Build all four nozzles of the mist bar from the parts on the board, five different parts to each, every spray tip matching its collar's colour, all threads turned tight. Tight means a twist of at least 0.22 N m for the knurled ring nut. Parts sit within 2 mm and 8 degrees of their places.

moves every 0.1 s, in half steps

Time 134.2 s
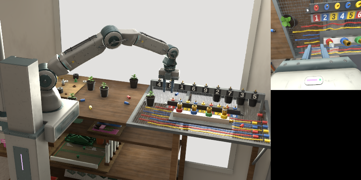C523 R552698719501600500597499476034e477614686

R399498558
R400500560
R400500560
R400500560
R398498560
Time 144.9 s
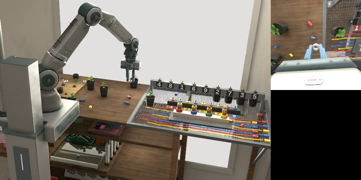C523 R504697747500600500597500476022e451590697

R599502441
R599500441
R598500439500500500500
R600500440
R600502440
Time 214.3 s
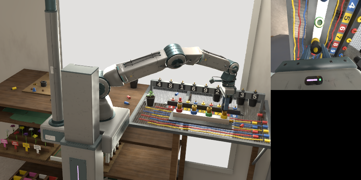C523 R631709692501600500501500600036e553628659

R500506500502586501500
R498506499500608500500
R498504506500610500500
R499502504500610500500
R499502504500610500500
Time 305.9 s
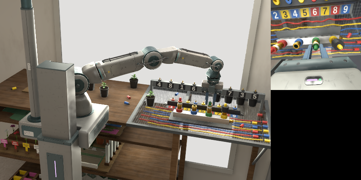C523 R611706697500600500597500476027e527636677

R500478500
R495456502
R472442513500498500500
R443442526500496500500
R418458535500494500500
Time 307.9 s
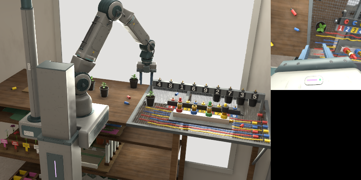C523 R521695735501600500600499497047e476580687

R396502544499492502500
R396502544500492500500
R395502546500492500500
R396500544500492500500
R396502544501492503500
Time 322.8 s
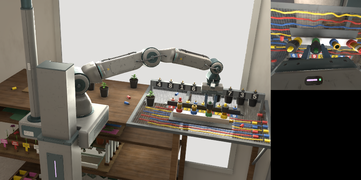C523 R611709696500600501401500513036e526638682

hold
R501500498498500499510
R501500498498500499509
hold
hold
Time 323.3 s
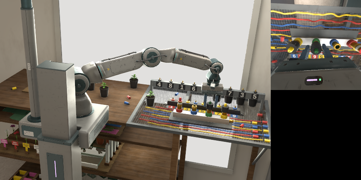C523 R612709696500600500401500513045e526638682

R499500502500494500500
R500500500499456502500
R502500501499416502500
R503500499501396503500
R502500501502392501500
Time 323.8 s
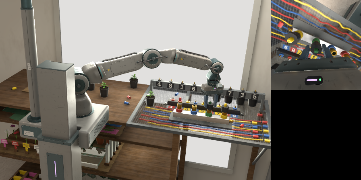C523 R612709696500600500404500473045e526639681

R502500501502392501500
R501498503500392500500
R502500501499392502500
R500500500499392502500
R499500502499392502500
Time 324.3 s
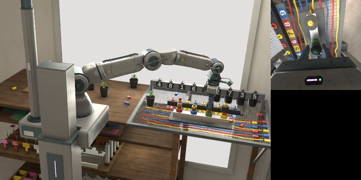C523 R612709696500600500478500403045e527639679

R499498502502392501500
R499500502502392501500
R499500502499392502500
R499500504499390502500
R499500504500390500500
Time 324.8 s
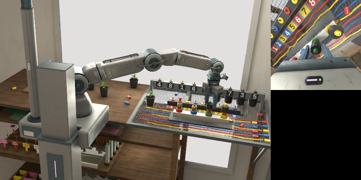C523 R612709697500600500569500427045e528639677

R500500500500392500500
R498498499499392502500
R497500501501392503500
R497500501502392501500
R498500499500392500500e502494484
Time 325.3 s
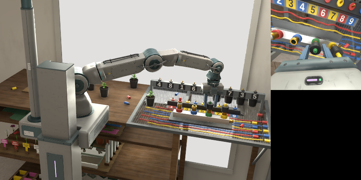C523 R612709697500600500599500516045e528638675

R498500499500392500500
R498500499499392502500
R498500499499390502500
R498500499502390501500
R498500499502398501500
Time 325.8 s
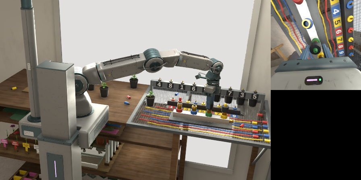C523 R611709697500600500549500587045e528638671

R498498499500436500500
R498498499500476500500
hold
hold
R500500500500500500481
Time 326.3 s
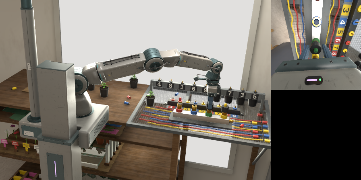C523 R611709697500600500513500599045e528637670

hold
hold
R501500503
hold
hold
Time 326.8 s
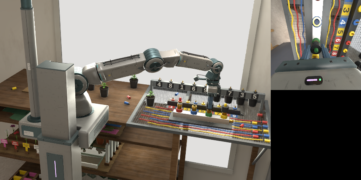C523 R611709697500600500513500599036e528638670

R501500503500544500500
R501500503500588500500
R502500505499608497500
R503500503499610497500
R503500503499610497500
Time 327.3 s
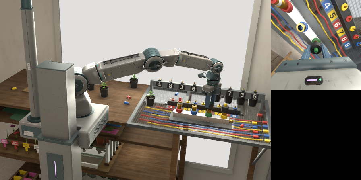C523 R611709697500600500579500561036e528638672

R503500503499610497500
R505500504499610497500
R505500504499610497500
R506500502499610497500
R506500502499610497500
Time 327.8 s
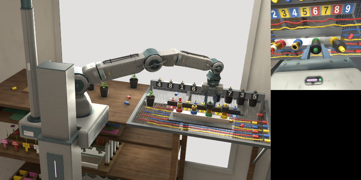C523 R611709697499600500595501468036e528639675

R506500502499610497500
R506500502499610497500
R504500500499610497500
R504500500497610497500
R504500500497610497500
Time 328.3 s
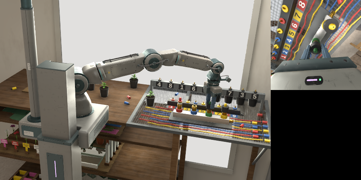C523 R612709697499600501536501407036e528639677

R504500500497612497500
R503500499497612497500
R503500499497610497500
R503500499496610499500
R501500498496610499500
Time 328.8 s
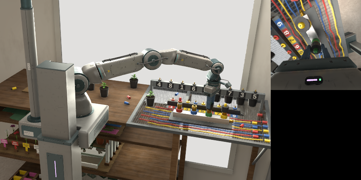C523 R612710696500600502434501425036e527639679

R501500498496610499500
R500500500496610499500
R500500500496610499500
R498500499498604499500
R500500500498568499500
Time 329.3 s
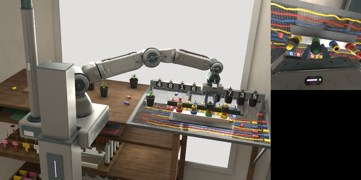C523 R611710696500600501400500508036e526638682

R500500500
hold
hold
R500500500498500499510
R500500500498502499509
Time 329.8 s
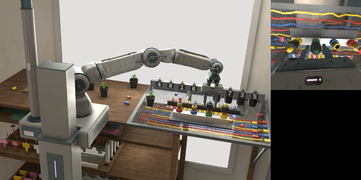C523 R611710696500600500401500513046e526638682

hold
R500500500500500500500
R500500500500476500500
R500500500499434502500
R501500498499404502500
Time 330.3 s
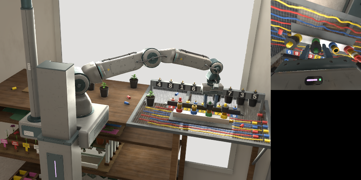C523 R612710696500600500401500483045e526638682

R502500501501394503500
R502500501502392501500
R502500501502390501500
R500498500499390502500
R502498501499392502500
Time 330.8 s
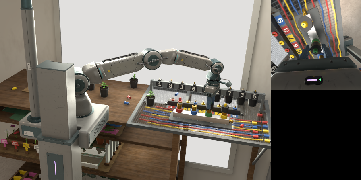C523 R612709696500600500459500409045e527639679

R501500503499392502500
R499502502502392501500
R499500502502392501500
R499498502499392502500
R499500502499392502500
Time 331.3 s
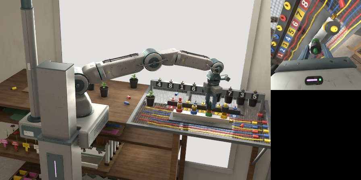C523 R612710697500600500553500415045e527639677

R499502502499392502500
R497500501502392501500
R497498501502390501500
R497498501500390500500
R499500502500392500500
